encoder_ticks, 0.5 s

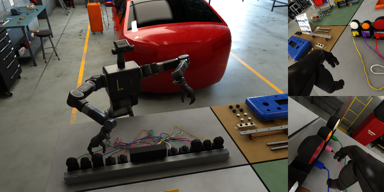R joints 107 40 -123 85 -103 95 -30, 527 -366 82, 14 -3 -99, -24 -97 -1, 60, tips 15 9 124, 24 84 125, 6 84 125, -10 40 66, -22 39 59. L joints 133 74 -119 121 -112 83 -91, 442 367 215, 8 -11 -99, -77 -64 1, 44, tips 16 -17 124, 24 -76 125, 6 -76 125, -10 -40 66, -22 -39 60. Torso joints 303. Base. Camera 1603 -457 1191, -78 31 -55, 40 92 -3
3262,2501,654,3012,881,3132,1702,60,15,9,124,24,84,125,6,84,125,-10,40,66,-22,39,59,3559,2888,690,3429,779,2995,1010,44,16,-17,124,24,-76,125,6,-76,125,-10,-40,66,-22,-39,60,303,0,0,2048

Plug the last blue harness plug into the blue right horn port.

3443,2613,670,3324,982,3287,1832,60,15,10,124,23,85,125,6,84,125,-10,40,66,-21,39,60,3558,2888,690,3429,779,2994,1010,44,15,-17,124,24,-76,125,6,-76,125,-10,-40,66,-22,-39,60,303,0,0,2048
